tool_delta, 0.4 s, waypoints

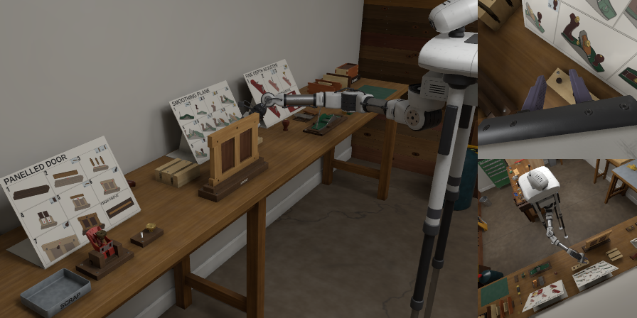R -15 850 2152, -64 74 -19, -27 1 96, 40. Base. Camera 931, 0 41 91, 100 0 0

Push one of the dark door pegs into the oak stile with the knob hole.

R484499531499500499492
